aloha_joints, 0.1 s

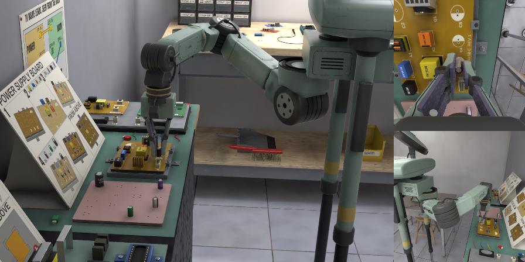R joints 53 107 -78 124 -69 90 -17, 593 82 54, 0 0 -100, -100 1 0, 10. Torso joints 615. Base. Camera 374 1487 669, 8 -93 -37, -100 -9 2
[0.930, 1.873, -1.354, 2.172, -1.197, 1.573, -0.290, 0.08, 0.615, 0.000, 0.000, 0.000]

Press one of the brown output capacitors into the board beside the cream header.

[0.936, 1.892, -1.345, 2.167, -1.180, 1.567, -0.213, 0.00, 0.615, 0.000, 0.000, 0.000]
